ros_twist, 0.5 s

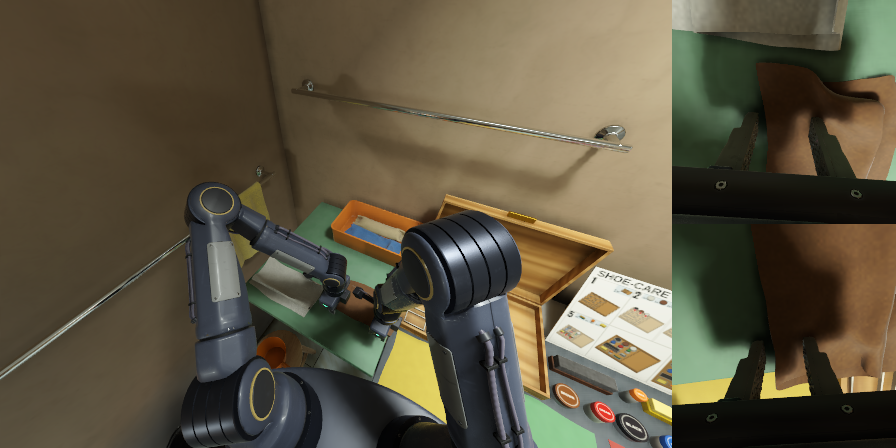R 340 -44 17, 7 -2 -100, 96 -26 7, 33. L 381 109 15, 7 -2 -100, 96 -26 7, 45. Base. Head 15 45. Camera 51 22 736, 68 18 -71, 26 -97 0

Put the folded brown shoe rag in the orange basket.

right_twist: {linear: {x: 0.001, y: 0.000, z: -0.010}, angular: {x: 0.00, y: 0.00, z: 0.00}}
right_gripper: {position: 0.033}
left_twist: {linear: {x: 0.000, y: -0.001, z: -0.010}, angular: {x: 0.00, y: 0.00, z: 0.00}}
left_gripper: {position: 0.045}
cmd_vel: {linear: {x: 0.000, y: 0.000}, angular: {z: 0.000}}
head: {pan: 0.00, tilt: 0.00}
